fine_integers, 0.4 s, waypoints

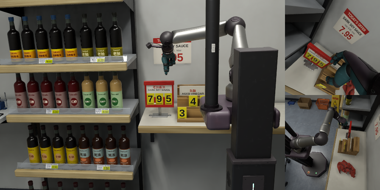R 513 323 310, 6 -1 -100, 100 -6 6, 47, tips 15 15 124, 24 77 125, 7 78 125, -10 40 65, -22 39 59. Camera -1271 354 656, 96 6 -26, 5 -100 -4
51256,32329,31021,22537,21158,596,4717,1456,1541,12381,2371,7750,12512,650,7766,12512,-998,4042,6523,-2177,3935,5928

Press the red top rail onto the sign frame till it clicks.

50392,32276,31025,22546,21181,513,4766,1442,1556,12381,2376,7755,12509,654,7771,12508,-999,4042,6589,-2075,3934,5920
